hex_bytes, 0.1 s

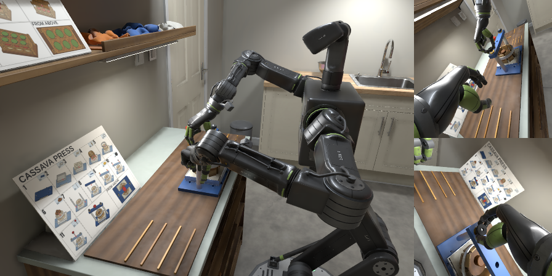R -28 476 1021, 0 100 -1, -97 0 -24, 21, tips 15 28 124, 24 63 125, 6 64 125, -10 43 56, -22 41 51. L -20 462 777, -8 97 25, 33 26 -91, 35, tips 15 -22 124, 24 -72 125, 6 -72 125, -10 -40 66, -21 -39 60. Base. Camera 699, 0 40 91, 100 0 0

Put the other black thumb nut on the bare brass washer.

80280181C800800800EFF800800800800800800800800800800800800800800800800800800800800800A0C800800800800800800800800800800800800800800800800800800
